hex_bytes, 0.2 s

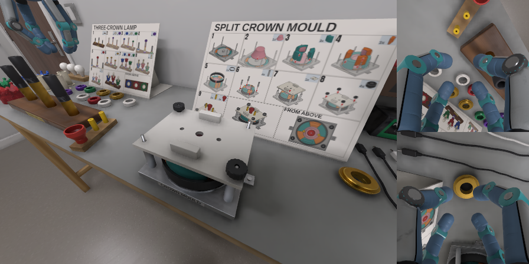R 364 104 149, 0 100 0, -85 0 -53, 34, tips 0 -23 123, 24 0 123, 0 24 123, -24 0 123. L -308 33 345, 1 100 0, -32 0 -95, 35, tips 0 24 123, 24 0 123, 0 -24 123, -24 0 123. Base. Head 0 38. Camera 251, 0 62 79, 100 0 0

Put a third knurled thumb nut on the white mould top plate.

9C3670842800800800BB1800800800800800800800800800800800800800800800800800800B96800800800800800800800800800800800800800800800800800
